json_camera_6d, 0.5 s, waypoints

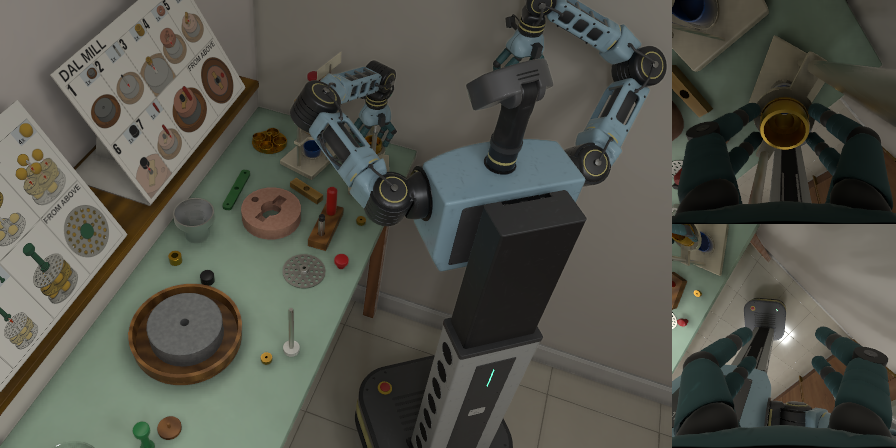R 443 -358 1669, -5 68 74, 93 -23 28, 65, tips 19 -41 131, 19 41 131, -19 40 131, -19 -41 131. L 103 -234 1921, -4 68 73, 92 -26 29, 49, tips 19 33 130, 19 -32 130, -19 -32 131, -19 33 131. Base. Camera 1386, 4 -68 -73
{"right": {"position": [0.443, -0.358, 1.669], "rotation": [-0.356, -0.700, 0.619, 0.933, -0.231, 0.276], "gripper": 0.065, "thumb": [0.019, -0.041, 0.131], "index": [0.019, 0.041, 0.131], "middle": [-0.019, 0.040, 0.131], "ring": [-0.019, -0.041, 0.131]}, "left": {"position": [0.103, -0.234, 1.921], "rotation": [-0.391, -0.687, 0.613, 0.919, -0.261, 0.295], "gripper": 0.049, "thumb": [0.019, 0.033, 0.130], "index": [0.019, -0.032, 0.130], "middle": [-0.019, -0.032, 0.131], "ring": [-0.019, 0.033, 0.131]}, "base": [0.000, 0.000, 0.000]}

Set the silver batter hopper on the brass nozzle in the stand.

{"right": {"position": [0.443, -0.358, 1.669], "rotation": [-0.357, -0.700, 0.619, 0.933, -0.232, 0.275], "gripper": 0.065, "thumb": [0.019, -0.041, 0.131], "index": [0.019, 0.041, 0.131], "middle": [-0.019, 0.040, 0.131], "ring": [-0.019, -0.040, 0.131]}, "left": {"position": [0.104, -0.259, 1.894], "rotation": [-0.391, -0.687, 0.613, 0.919, -0.260, 0.295], "gripper": 0.050, "thumb": [0.019, 0.033, 0.131], "index": [0.019, -0.033, 0.131], "middle": [-0.019, -0.033, 0.131], "ring": [-0.019, 0.032, 0.131]}, "base": [0.000, 0.000, 0.000]}
